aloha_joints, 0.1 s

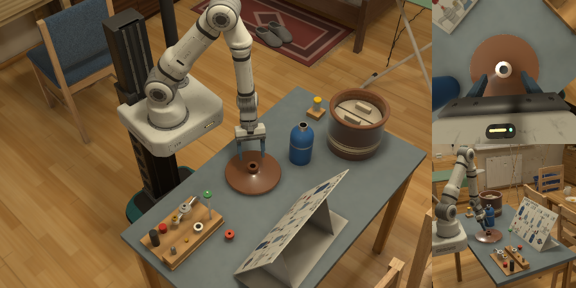R joints -41 32 143 85 -22 -13, 370 158 90, 32 -21 -92, -54 -84 0, 75. Torso joints 534. Base. Camera 1260 -625 1467, -55 39 -74, 63 77 -6
[-0.708, 0.565, 2.494, 1.483, -0.376, -0.222, 0.68, 0.534, 0.000, 0.000, 0.000]

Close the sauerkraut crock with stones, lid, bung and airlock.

[-0.705, 0.580, 2.490, 1.456, -0.377, -0.197, 0.68, 0.534, 0.000, 0.000, 0.000]
